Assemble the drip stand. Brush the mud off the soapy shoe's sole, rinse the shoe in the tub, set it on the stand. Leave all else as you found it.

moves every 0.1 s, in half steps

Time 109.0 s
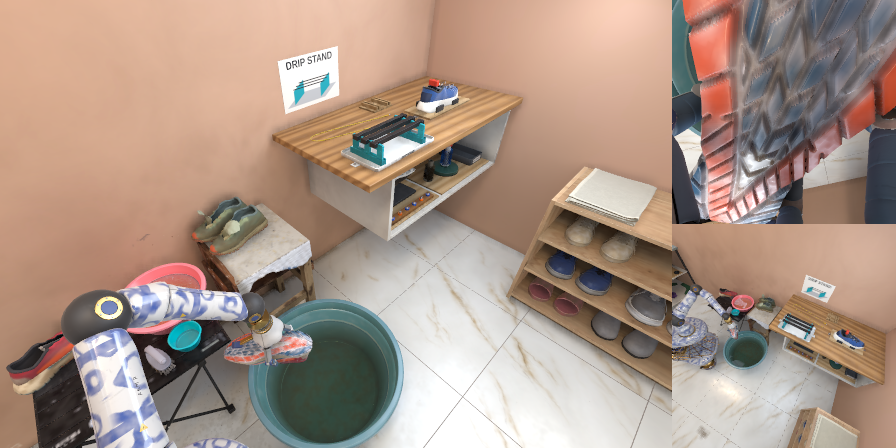C540 R449730383510598515509484598063t500445646i534518646m486520643e395615333

R581572524503518505500t499534494i502493499m508465487e567560566
R581572524503518505500e568564560
R581572524503516507500e573570555
R581572524503516507500
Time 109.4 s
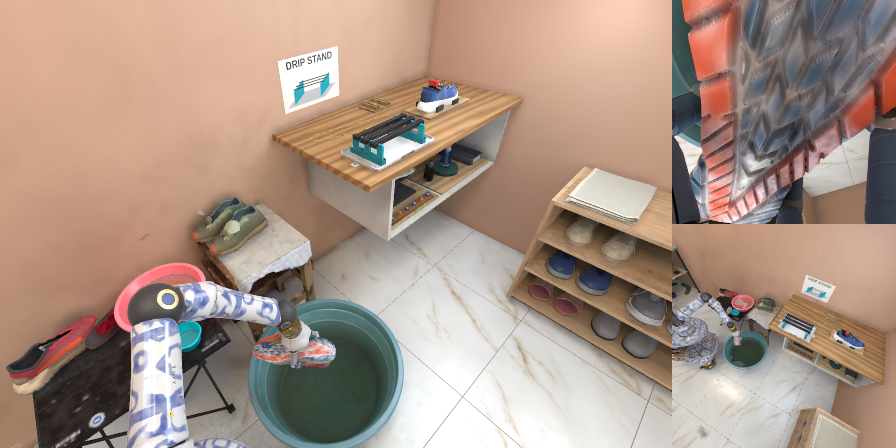C540 R466746388508599515522483596063t500445646i534518646m486520643e410628346

R578568521503516505500
R572562520503514505500
R552548516504510503500
R535530511502508502500
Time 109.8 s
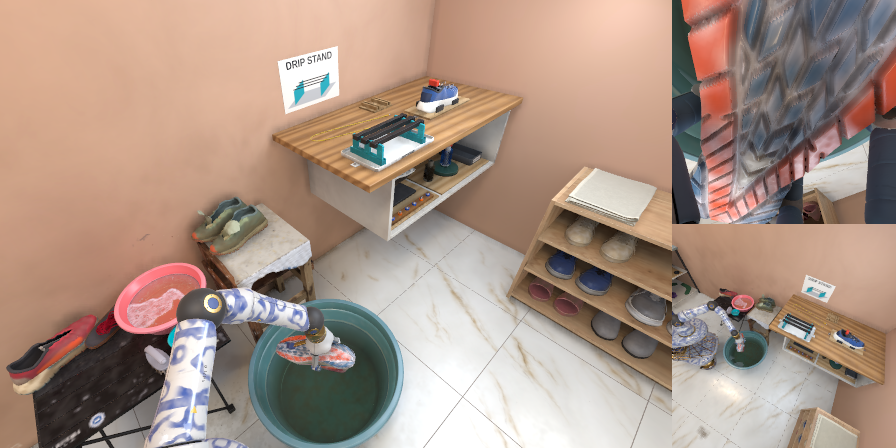C540 R481760392507598516533483593063t500445646i534518646m486520643e424641353

R515512508
hold
hold
R498496500
R498500500
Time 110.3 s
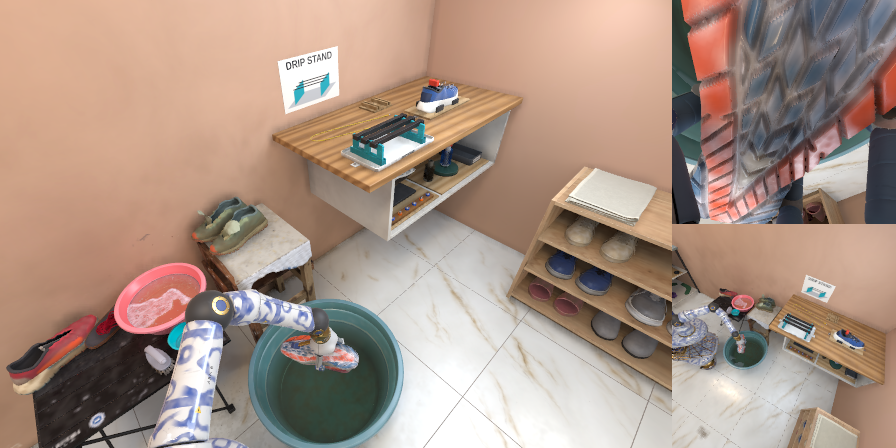C540 R483762393507598516534483592063t500445646i534518646m486520643e426643353

R498518500e499520504
R500540500
R500568500
R500588500
